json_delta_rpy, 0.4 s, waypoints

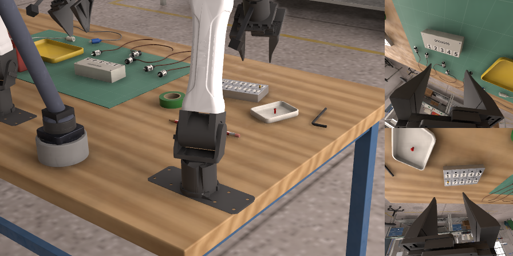R 454 -151 930, 39 16 -90, -38 92 0, 60. L 351 343 938, 35 -32 -88, 7 95 -31, 75. Camera -702 -936 1398, 69 59 -42, 64 -77 -3

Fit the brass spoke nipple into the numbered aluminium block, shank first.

{"right": {"position": {"x": -11.8, "y": -4.6, "z": 18.0}, "rotation": {"roll": -0.5, "pitch": 1.3, "yaw": -0.5}}, "left": {"position": {"x": -0.1, "y": 0.1, "z": 0.0}}}
